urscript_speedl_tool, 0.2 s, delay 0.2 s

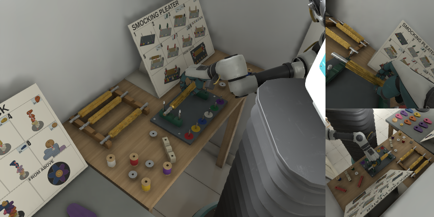R 121 721 811, -17 98 13, -78 -21 59, 18, tips 15 30 124, 23 63 125, 6 64 125, -10 42 56, -22 42 51. Base. Camera 789, 2 71 70, 100 -3 0

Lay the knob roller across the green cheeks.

speedl(in_tool([0.001, 0.002, 0.011, 0.00, 0.00, 0.02]), a=5)
rq_move(248)
set_thumb([0.000, 0.000, 0.000])
set_index([0.000, 0.000, 0.000])
set_middle([0.000, 0.000, 0.000])
set_ring([0.000, 0.000, 0.000])
set_little([0.000, 0.000, 0.000])
set_base([0.000, 0.000, 0.00])
